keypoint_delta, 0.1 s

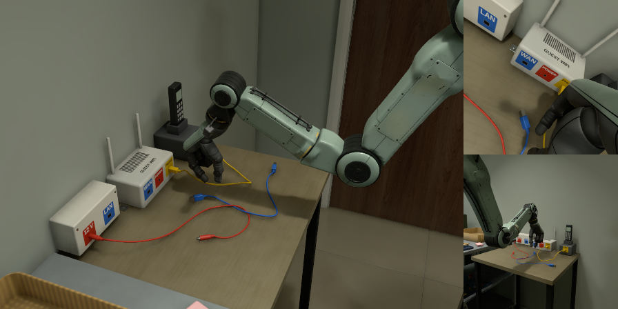R -55 749 1084, 27 96 -11, -81 29 51, 10, tips 19 36 148, 21 77 150, 8 53 90, -13 48 80. Base. Camera 1608, 0 53 85, 100 0 0

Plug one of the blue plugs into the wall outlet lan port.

R511499502478507496489501497t500500500i501501500m500500500r500500500 B500500500
